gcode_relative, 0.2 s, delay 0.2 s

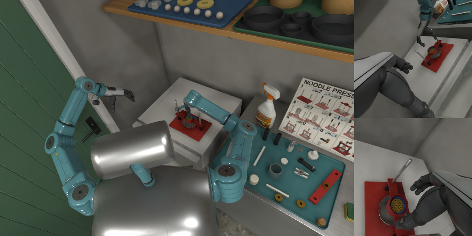R 594 -133 103, -2 6 -100, 100 9 -2, 72, tips 15 4 126, 24 91 125, 6 91 125. L 552 198 271, 0 0 -100, -50 86 0, 96, tips 15 12 123, 21 -106 124, 4 -106 125. Base. Camera -199 -162 986, 65 8 -76, -5 -99 -15

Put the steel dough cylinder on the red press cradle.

T1 G91 G1 X-26.7 Y-26.6 Z18.0 A-0.3 B0.0 C5.3 S71.6
T1 M100 (index) 0.0 -1.1 0.0
